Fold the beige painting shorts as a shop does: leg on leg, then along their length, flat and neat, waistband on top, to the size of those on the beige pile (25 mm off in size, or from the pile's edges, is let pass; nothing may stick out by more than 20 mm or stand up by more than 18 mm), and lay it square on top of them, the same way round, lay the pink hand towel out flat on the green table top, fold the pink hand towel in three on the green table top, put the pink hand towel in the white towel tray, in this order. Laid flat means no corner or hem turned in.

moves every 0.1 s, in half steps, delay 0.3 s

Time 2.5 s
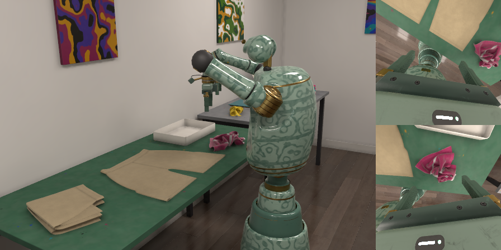C516 R538614813501600500520500598110e605584825 L519613711500600500521500598110e509546640

hold
L495500493
L488500483
R501498498 L483500476501500503500
L479500474
L476500471501500503500
L475500468
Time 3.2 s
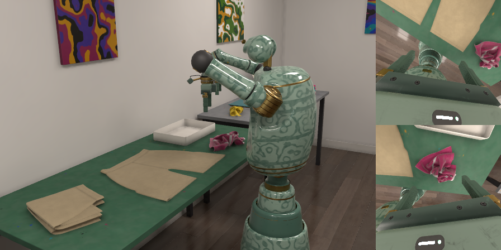C516 R538614813501600500520500598110e605584825 L517613709500600500521500598110e508546638

L473502465499500502500
L468502460500500504500
L465500457
L463500453500500504500
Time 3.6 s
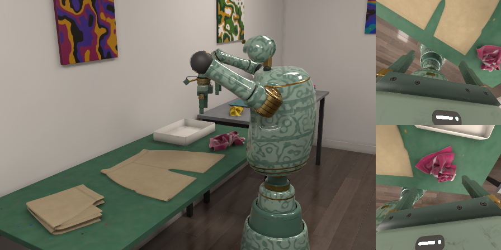C516 R538614813501600500520500598110e605584825 L511613702498600501521500598110e507547631

L458502449
L455502445500500504500
L451502441500500504500
L448502437500500504500
